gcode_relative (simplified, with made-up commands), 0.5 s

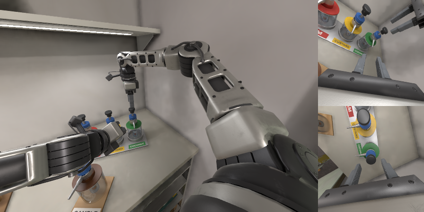R 551 -341 1116, 4 1 -100, 89 -45 3, 58. L 425 -194 1078, 50 -67 -54, -40 -74 54, 30. Base. Head -48 29. Camera 101 -67 1369, 59 -65 -48, -74 -67 0

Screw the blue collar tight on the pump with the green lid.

T1 G91 G1 X-0.4 Y-0.9 Z-11.2 A-0.2 B2.2 C3.1 S58.4
T2 G91 G1 X46.8 Y-82.8 Z-56.1 A0.0 B0.0 C0.0 S29.4
